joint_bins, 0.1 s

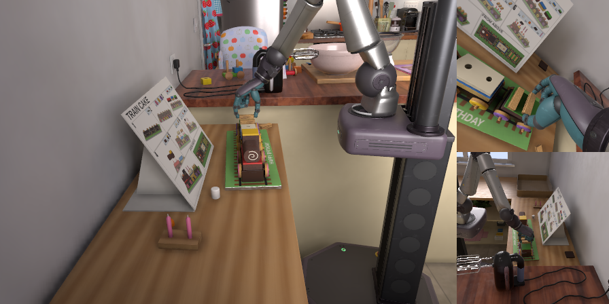R joints -11 25 -37 122 -94 -34 72, 480 -75 102, 0 0 -100, 97 26 0, 32, tips 15 14 124, 15 80 125, 6 44 69, -10 41 61, -21 40 55. Torso joints 644. Base. Camera 203 1124 494, 26 -88 -40, -96 -27 -4

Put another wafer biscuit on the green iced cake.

129 129 128 129 130 128 126 46 128 128 128 128 128 128 128 128 128 128 128 128 128 128 128 128 128 128 128
